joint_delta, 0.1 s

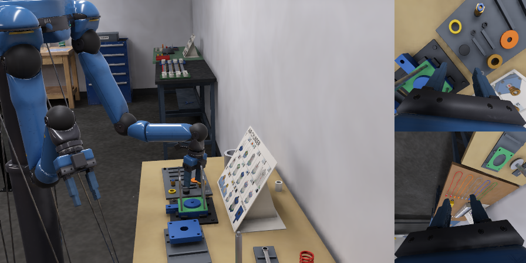R joints 40 4 140 1 -113 0, 382 -471 332, 40 -33 -86, 64 77 1, 43. L joints -6 17 77 -3 -104 -24, 506 182 82, -16 7 -99, 49 87 -2, 58. Torso joints 845. Base. Camera 894 -1372 843, -21 92 -32, 98 22 -3

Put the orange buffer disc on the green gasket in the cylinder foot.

R488496513491494505500 L508497503502501492500 B498519500
